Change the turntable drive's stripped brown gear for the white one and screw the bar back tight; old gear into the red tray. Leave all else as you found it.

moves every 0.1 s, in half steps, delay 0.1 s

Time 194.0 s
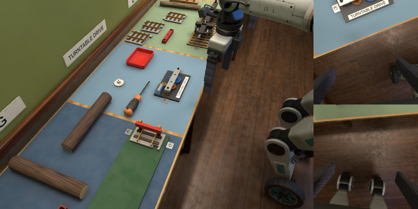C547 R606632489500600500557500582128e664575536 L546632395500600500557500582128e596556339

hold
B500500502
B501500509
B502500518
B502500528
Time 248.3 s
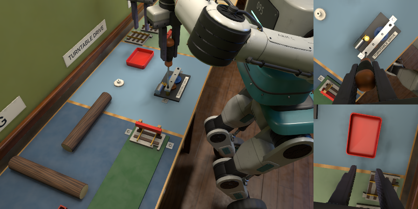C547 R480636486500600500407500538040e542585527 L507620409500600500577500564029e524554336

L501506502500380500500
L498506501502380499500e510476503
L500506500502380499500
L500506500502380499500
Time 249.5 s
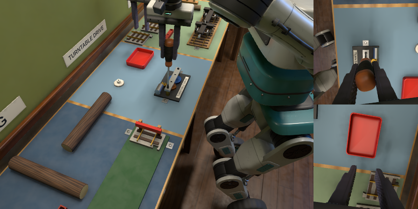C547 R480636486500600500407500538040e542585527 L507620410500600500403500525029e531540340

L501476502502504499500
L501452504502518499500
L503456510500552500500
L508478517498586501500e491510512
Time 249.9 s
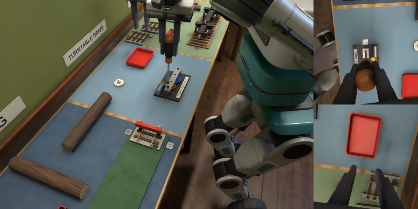C547 R480636486500600500407500538040e542585527 L507613410500600501407500536029e532540339

L507494520500600500500e487516512
L507498520500604500500e484522509
L508502517500604500500e483526511
L507502520500604500500e485524514
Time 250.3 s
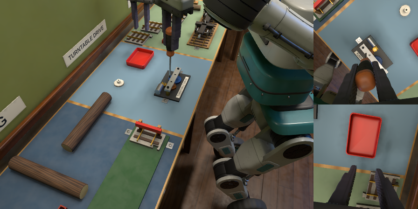C547 R480636486500600500407500538040e542585527 L509612414500600500456500590029e528544342

L507502520500604500500e487524515
L509502518500604500500e488522514
L509500518500604500500e488522514
L507500520500604500500e489522516
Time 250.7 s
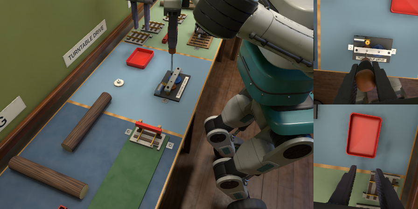C547 R480636486500600500407500538040e542585527 L511612418500600500533500594029e526549345

L506502518500604500500e489522516
L508502517500604500500e491520517
L509500518501604502500e493516518
L509502518501604502500e493518518
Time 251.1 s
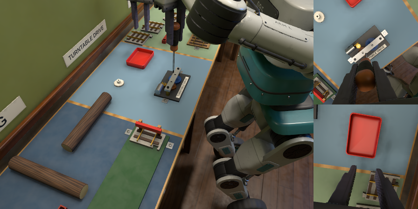C547 R480636486500600500407500538040e542585527 L513613422501600500590500543029e524554349

L507502520500604500500e493520520
L507500520500604500500e494518522
L506500518500604500500e496514518
L509500518501606502500
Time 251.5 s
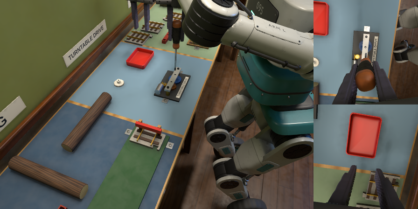C547 R480637486500600500407500538040e542585527 L514613427500600500594500466029e523558353

L509502518501606502500
L507502520500604500500
L506502518500604500500e499512521
L509500518500604500500e500508520
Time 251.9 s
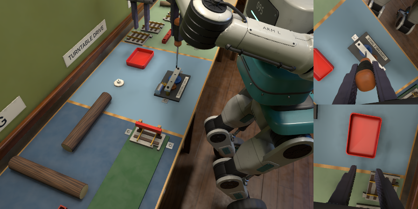C547 R480636486500600500407500538040e542585527 L516613431501600500542500409029e522561358

L509500518501604502500e503496518
L507500520501604502500e505488514
L506500518500604500500e503496518
L508502517500602500500e500508520
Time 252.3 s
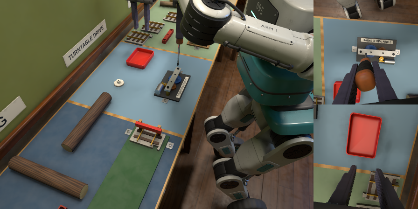C547 R480636486500600500407500538040e542584527 L518613435500600500465500406029e523561362

L508502517500590500500e501512517
L505500514500570500500e501508514
L503500508500540500500
hold
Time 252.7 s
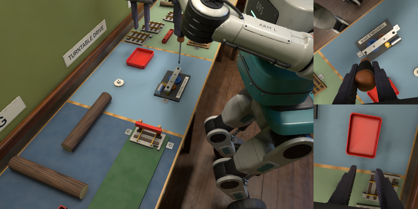C547 R480636486500600500407500538040e542584527 L519614438500600500418500443029e523562365

hold
hold
L498514501500500500500
L497528502
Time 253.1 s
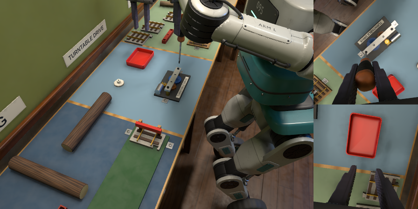C547 R480636486500600500407500538040e542584527 L519614438500600500417500444029e522563365

L497530502
L500522503
L500518500
L500516500500494500500
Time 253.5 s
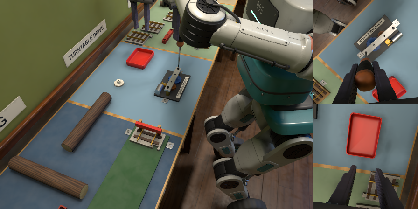C547 R480636486500600500407500538040e542584527 L519620438500600500417500445029e522566365

L500510500502454499500
L500508500500410500500e502490496
L498508501500390500500e503486498
L498506501500388500500e502492496
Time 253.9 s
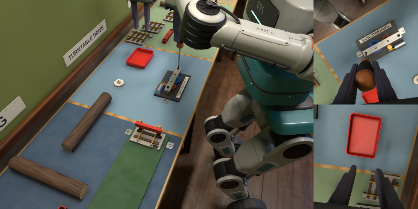C547 R480637486500600500407500538040e542585527 L519621438500600500449500414029e522565364

L500506500500388500500
L500506500500386500500e503486498
L500506500500386500500
L500506500500386500500
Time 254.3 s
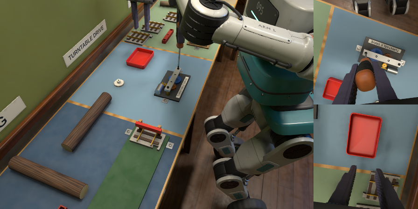C547 R480636486500600500407500538040e542585527 L519621438500600500530500405029e523562364

L500506500500386500500e504484499
L500506500500388500500
L500506500502388499500e504482499
L500506500500386497500
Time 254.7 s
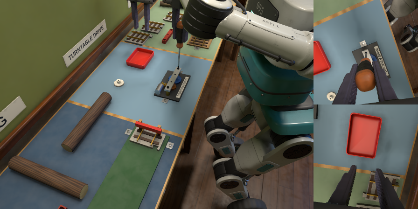C547 R480636486500600500407500538040e542585527 L519621438500600500591500459029e524558363

L500506500499386498500
L501506502500388500500e507480500
L500506500500388500500
L500506500500386500500e508478501
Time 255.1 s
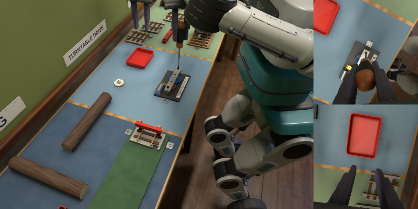C547 R480636486500600500407500538040e542585527 L519621438500600500591500542029e525554363

L500506500500386500500
L501506502500388500500e511476502
L501506502500388500500
L501506502500386500500e515474503
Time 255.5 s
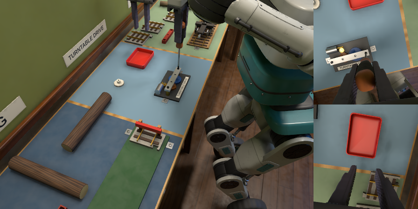C547 R480636486500600500407500538040e542585527 L519621438500600500529500596029e527549364

L500506500500386500500
L500506500500388500500e515474503
L501506502500388500500
L501506502500394500500e518472507
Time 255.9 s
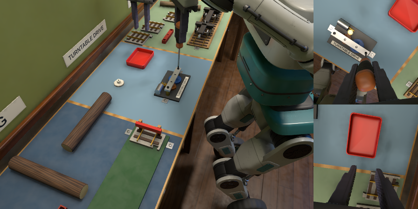C547 R480636486500600500407500538040e542585527 L519621438500600500447500585029e531543365

L501506502500432500500
hold
hold
hold
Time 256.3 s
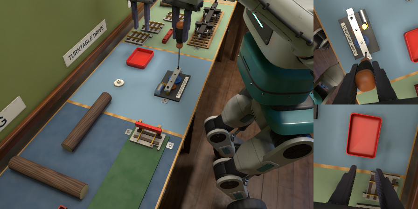C547 R480636486500600500407500538040e542584527 L519621438500600500418500557029e533541366

L500494500500504500500
L500484500500514500500
L500484500500548500500
L500494500500584500500e487520492
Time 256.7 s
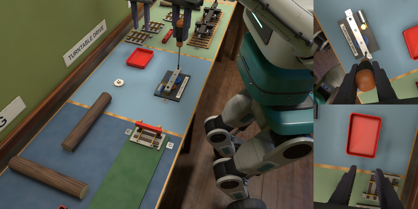C547 R480636486500600500407500538040e542584527 L519619438500600500429500571029e532541365

L500500500500604500500
L500500500500612500500e485526494
L500500500500614500500
L500500500500612500500e486524498
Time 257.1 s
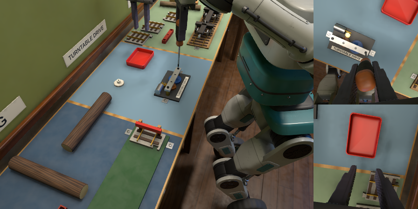C547 R480636486500600500407500538040e542585527 L519619438500600500503500600029e528547364

L500500500500612500500
L500500500500612500500e489524498
L500502500500614500500
L498500501500614500500e491520502
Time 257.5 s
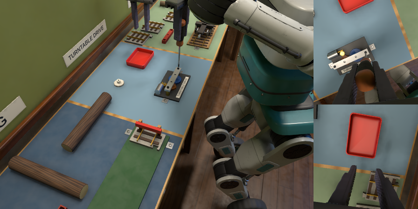C547 R480637486500600500407500538040e542585527 L519619438500600500577499563029e526553363

L500500500500612500500
L501500502500612500500
L501502502500614503500e494520502
L500500500501614502500
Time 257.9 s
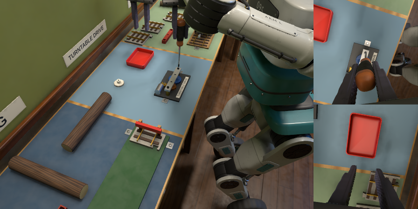C547 R480637486500600500407500538040e542585527 L518619438500600500599500483029e524557364

L500500500500614500500e496514501
L500500500500612500500
L501500502500612500500
L501500502501614502500e497514502
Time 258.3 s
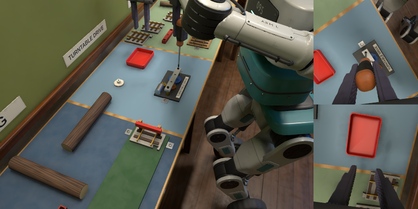C547 R480636486500600500407500538040e542584527 L519619439501600500552500415029e523561364

L500500500501614502500
L500500500500614500500
L500500500500612500500e497512502
L500502500500604500500
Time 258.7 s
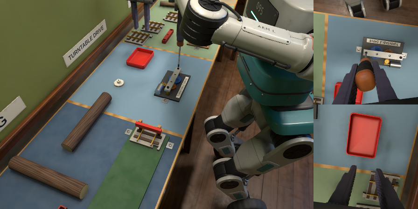C547 R480636486500600500407500538040e542585527 L519619439500600500469500405029e522564364

L502510499500566500500
L502518499500516500500
L499512498500456500500
L500506500500410500500e502490496
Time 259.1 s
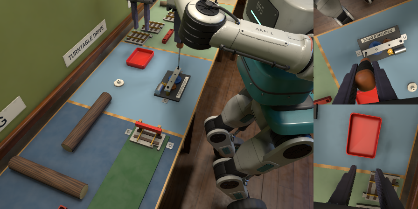C547 R480636486500600500407500538040e542584527 L519621438500600500456500410029e522566364

L498506501500390500500
L498506501500386500500e503486498
L500506500500384500500
L500506500500384500500
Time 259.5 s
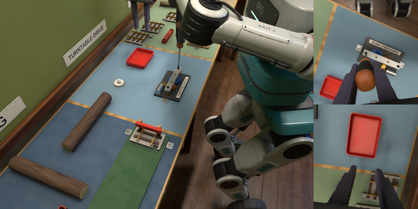C547 R480636486500600500407500538040e542585527 L519621438500600500537500407029e522563364

L500506500500384500500e503486498
L500506500500384500500
L500506500500386500500e504482499
L500506500499386498500
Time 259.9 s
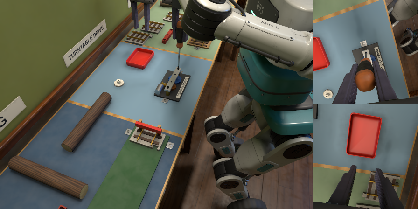C547 R480636486500600500407500538040e542584527 L519621438500600500594500467029e523559363

L500506500500384497500e506482501
L500506500500384500500
L500506500500384500500
L500506500500386500500e507480500
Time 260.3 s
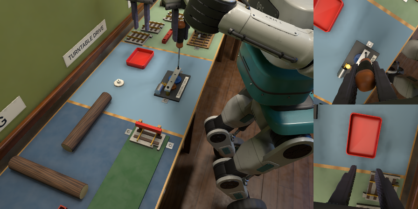C547 R480636486500600500407500538040e542585527 L518621438500600500587500550029e525556363

L500506500500386500500
L500506500500384500500e510476500
L500506500500384500500
L501506502500384500500e512474503
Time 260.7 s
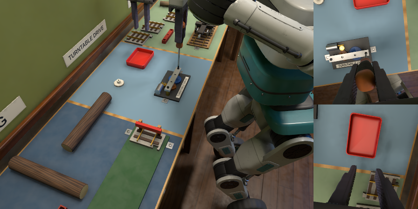C547 R480636486500600500407500538040e542584527 L518621438500600500520500598029e527550364

L501506502500384500500
L503506500500384500500e515474503
L500506500502386499500
L500506500502394499500e515474503
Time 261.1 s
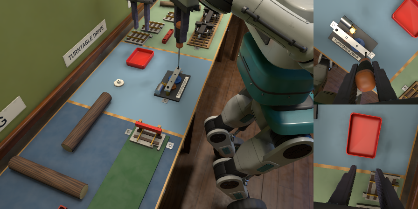C547 R480637486500600500407500538040e542585527 L519621438500600500439500579029e530545364

L501506502500432500500
L501506502500474500500
hold
hold
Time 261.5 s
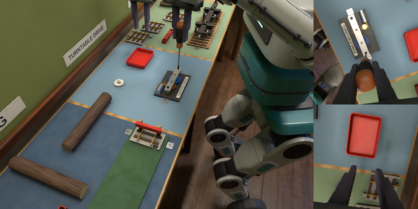C547 R480636486500600500407500538040e542585527 L519621438500600500418500558029e531542365

L500494500500502500500
L501486502500512500500
L500486500500548500500
L499494498500586500500
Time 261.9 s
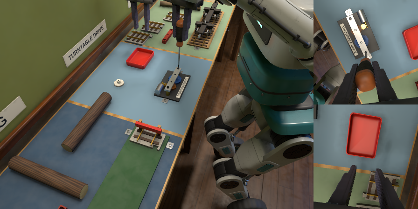C547 R480636486500600500407500538040e542585527 L519619438500600500429500570029e531543365

L500498500500604500500e485524494
L500500500500610500500
L500500500500612500500e488524497
L498500501500614500500
